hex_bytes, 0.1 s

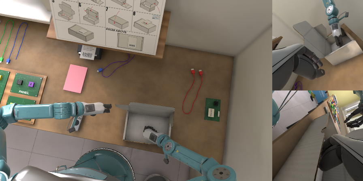R 82 1270 74, 12 93 36, -94 0 33, 0, tips 11 39 122, 22 45 121, 4 49 125. L -149 1158 162, 32 95 7, -93 33 -20, 10, tips 15 -34 125, 21 -58 126, 4 -60 125. Base. Camera 1286, 0 98 22, 100 0 0

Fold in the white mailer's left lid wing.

800800800800800800FFF80080080080080080080080080073277A7F788E86C7F7FF280A7ED800800816800800813800800800800
